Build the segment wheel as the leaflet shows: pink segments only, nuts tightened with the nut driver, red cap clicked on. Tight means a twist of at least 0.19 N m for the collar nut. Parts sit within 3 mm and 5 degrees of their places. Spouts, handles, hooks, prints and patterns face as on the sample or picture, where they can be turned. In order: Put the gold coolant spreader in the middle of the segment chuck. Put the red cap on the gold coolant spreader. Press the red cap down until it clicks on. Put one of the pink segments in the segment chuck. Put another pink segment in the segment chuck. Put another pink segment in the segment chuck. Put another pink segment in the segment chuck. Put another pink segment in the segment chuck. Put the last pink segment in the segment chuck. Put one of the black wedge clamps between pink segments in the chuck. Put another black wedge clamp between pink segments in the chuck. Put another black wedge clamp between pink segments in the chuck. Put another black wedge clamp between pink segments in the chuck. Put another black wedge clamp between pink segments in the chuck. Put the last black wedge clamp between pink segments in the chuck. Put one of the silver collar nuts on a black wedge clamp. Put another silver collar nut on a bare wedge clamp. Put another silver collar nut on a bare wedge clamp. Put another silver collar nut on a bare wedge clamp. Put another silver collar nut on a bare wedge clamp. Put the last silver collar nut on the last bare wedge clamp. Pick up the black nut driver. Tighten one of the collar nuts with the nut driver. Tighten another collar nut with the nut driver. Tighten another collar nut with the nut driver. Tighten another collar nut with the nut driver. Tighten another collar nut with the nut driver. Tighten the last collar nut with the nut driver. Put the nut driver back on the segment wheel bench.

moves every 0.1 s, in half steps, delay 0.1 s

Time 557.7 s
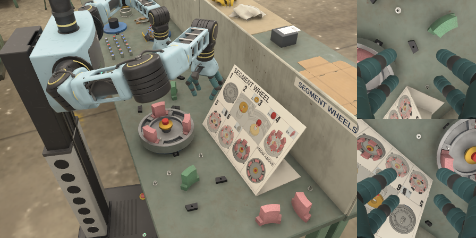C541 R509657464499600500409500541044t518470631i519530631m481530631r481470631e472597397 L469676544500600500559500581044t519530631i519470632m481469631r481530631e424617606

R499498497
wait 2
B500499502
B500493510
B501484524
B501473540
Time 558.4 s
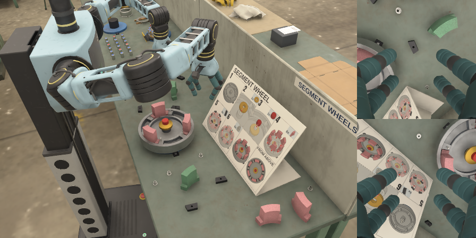C541 R509657465500600500408500540044t518470631i519530631m481530631r481470631e473596397 L469676545500600500558500581044t519530631i519470632m481469631r481530631e422616605

B502465553
B503458563
L498498495 B503454570
B503452573
B504454571
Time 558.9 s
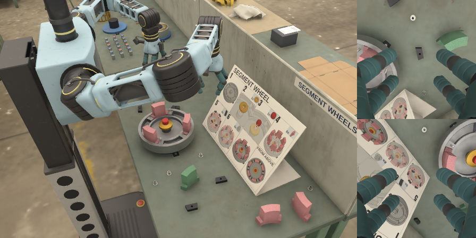C541 R514657470500600500402500521044t518470631i519530631m481530631r481470631e492596397 L458676540500600500541500591044t519530631i519470632m481469631r481530631e401616590

B504457567
B503462559
B502468548
B501478533
B500488518
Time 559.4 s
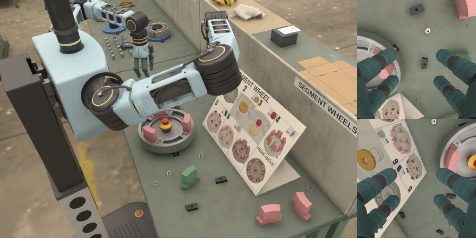C541 R519657478499600500400499498044t518470631i519530631m481530631r481470631e514596402 L448676533500600500519500598044t519530631i519470632m481469631r481530631e380616569

hold
hold
hold
hold
hold
